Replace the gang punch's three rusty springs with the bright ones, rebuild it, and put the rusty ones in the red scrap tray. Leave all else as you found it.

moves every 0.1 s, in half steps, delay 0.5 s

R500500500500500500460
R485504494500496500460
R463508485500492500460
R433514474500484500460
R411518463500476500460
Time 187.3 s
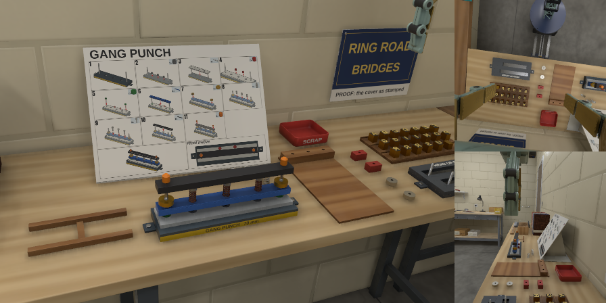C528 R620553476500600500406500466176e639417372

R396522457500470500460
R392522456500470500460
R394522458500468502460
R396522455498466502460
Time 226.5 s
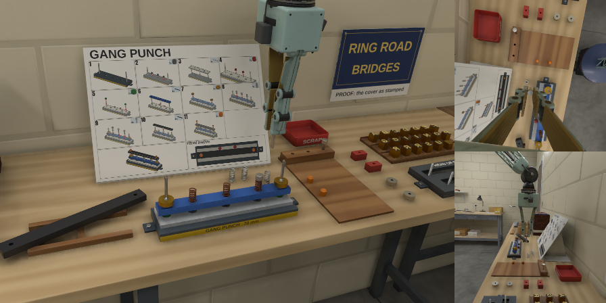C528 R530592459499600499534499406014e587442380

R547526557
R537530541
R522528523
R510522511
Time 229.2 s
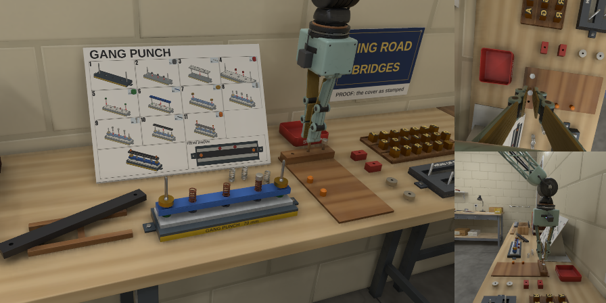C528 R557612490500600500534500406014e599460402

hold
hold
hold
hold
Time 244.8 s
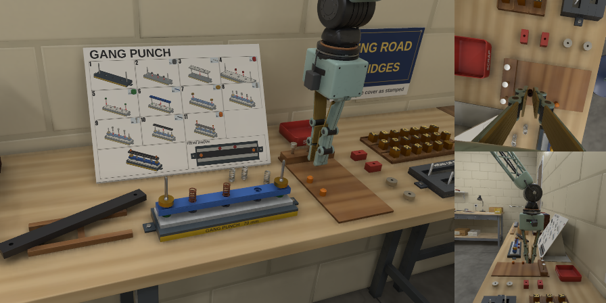C528 R559619473500600500535500406013e598452396

hold
hold
hold
R500464500
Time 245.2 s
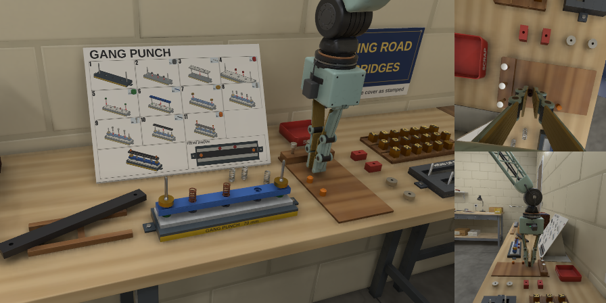C528 R559624472500600500535500406017e597455398

R496432499
R468428489
R438460477
R414486469
R410494465
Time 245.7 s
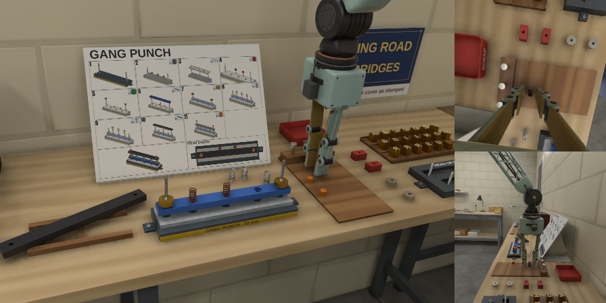C528 R559623472500600500535500406031e597455398

R414504469
R423510472
R438514477
R455518483
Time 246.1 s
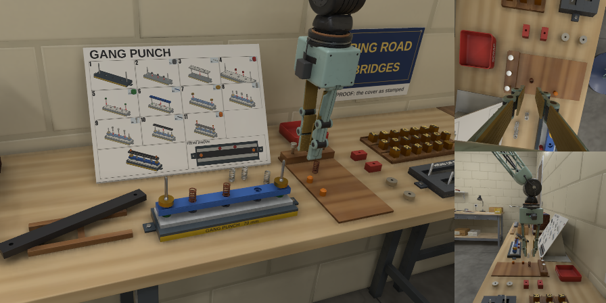C528 R550611469500600500535500406031e596449392

R474518490
R487516496
R494510499
R498504500
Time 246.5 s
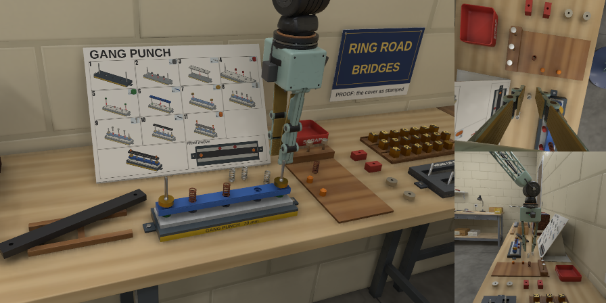C528 R533612462501600500535500406032e585451388

hold
hold
hold
R500522500
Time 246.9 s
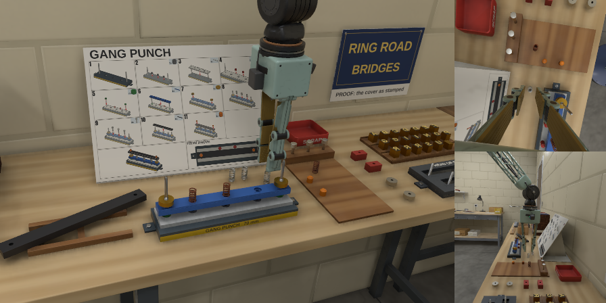C528 R528616460501600500535500406031e580454387

R500542500
R500548502
R502534500
R502518500
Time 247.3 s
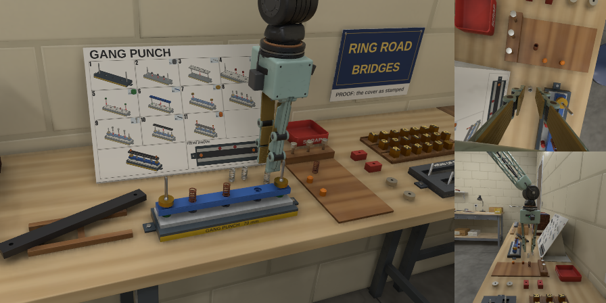C528 R528616460500600500535500406032e580455387

hold
hold
R500498500500500500468
hold
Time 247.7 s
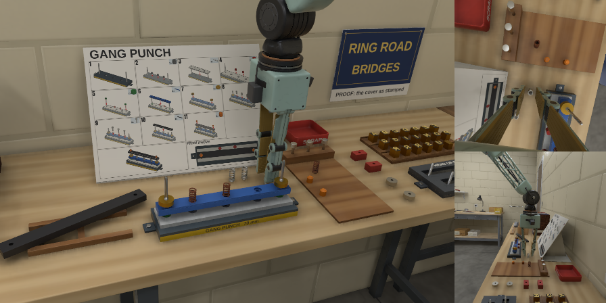C528 R528623461500600500535500406031e579458390

hold
hold
hold
hold
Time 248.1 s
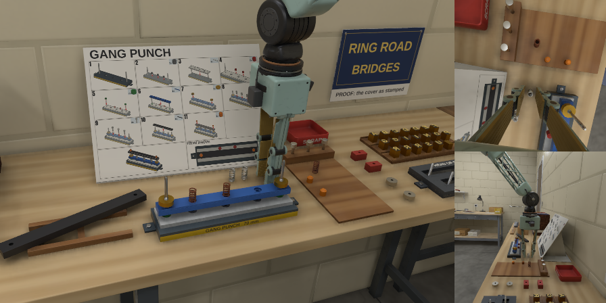C528 R528625461500600500535500406032e578460390

hold
hold
R500486500
R498468498500500502500
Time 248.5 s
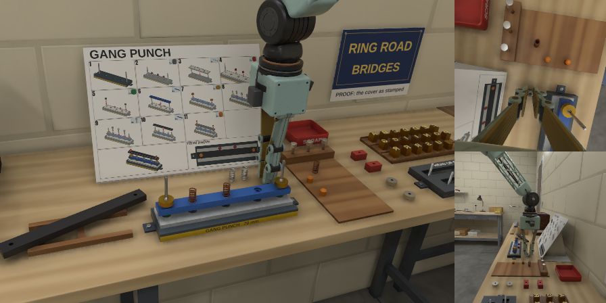C528 R528625461500600500535500406013e578460390

R495448497499500504500
R490440489497500507500
R473440472496500511500
R457444448494500513500
R456458428492500515500
R471472416492500515500
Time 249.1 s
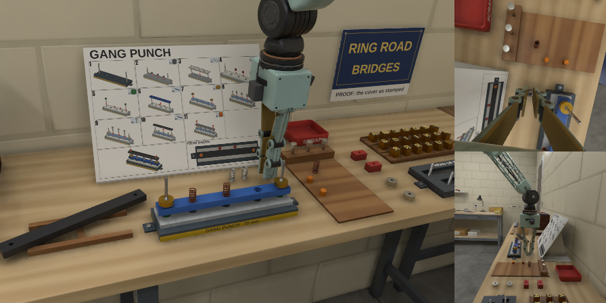C528 R528620460499600500535501406013e579458389

R491484418492500515500
R509494428492500511500
R513512451493500507500
R508526472
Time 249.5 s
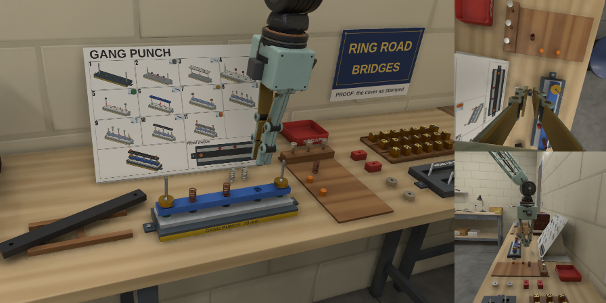C528 R521608453492600498534501406013e582449383

R502532490
R502524498
R500512500
R500504500
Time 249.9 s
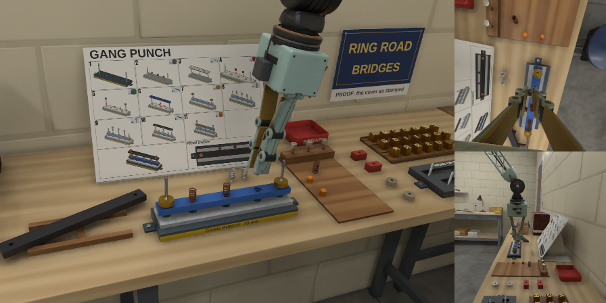C528 R520605437483598495534502406013e585439375

hold
hold
R502506500
R502510502
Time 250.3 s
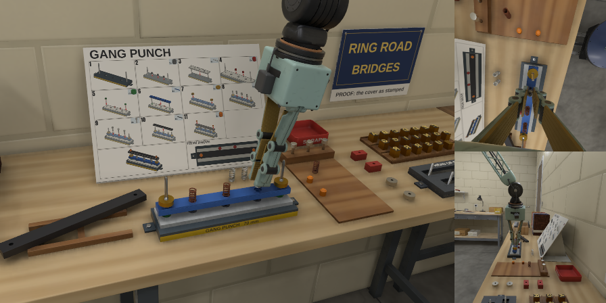C528 R521611434482598493534500406013e584440376

R502512502502500498500
R500508500503500493500
R495506497507500481500
R491504497512500470500
R492502499510500474500
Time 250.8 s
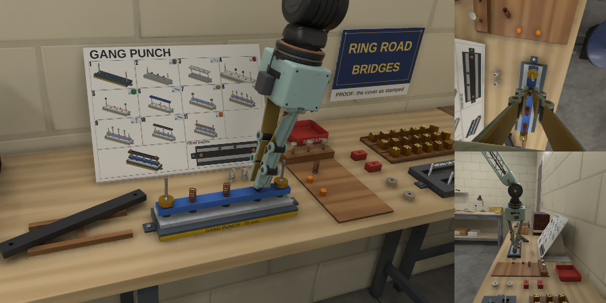C528 R521611434482598493534500406013e584441377

hold
R500500500
hold
R500500500500500500518
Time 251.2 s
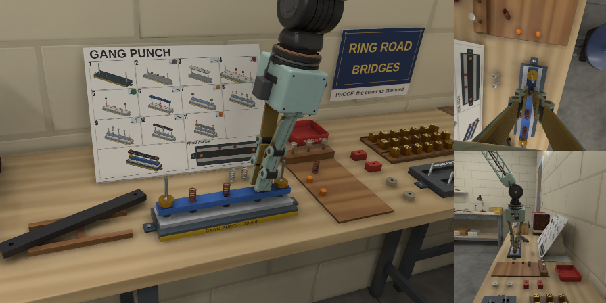C528 R521613434487599495534500406013e581442376

hold
hold
hold
hold
